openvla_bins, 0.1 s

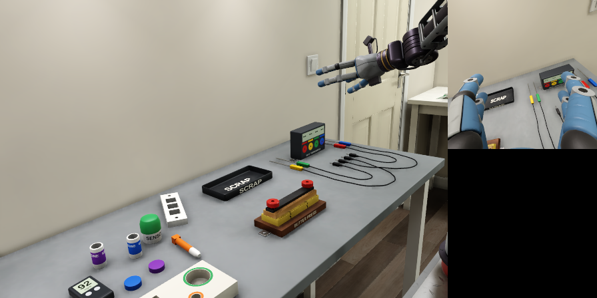R 346 -208 1114, -61 21 77, 79 3 61, 126, tips 18 -74 147, 18 74 147, -18 74 147, -18 -74 147. Base. Camera 483, -7 -95 -30

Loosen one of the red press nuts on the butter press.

128 128 128 128 128 128 255 128 128 128 128 128 128 128 128 128 128 128 128 128 143 128
